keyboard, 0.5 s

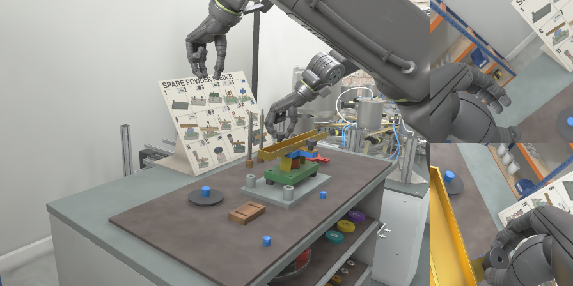R 175 255 930, -5 100 1, -99 -5 12, 19, tips 12 23 104, 20 54 105, 5 56 105, -8 35 47, -18 35 43. L -11 76 747, 0 100 0, 75 0 -66, 25, tips 13 -21 105, 20 -58 105, 5 -58 105, -8 -34 56, -18 -33 50. Base. Camera 397, 0 29 96, 100 0 0

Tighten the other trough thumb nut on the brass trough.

R> a1 r1 s1 e10 x15 thumb 1 2 -1 index 0 -1 -1 middle 0 -1 -1 ring 0 1 -1
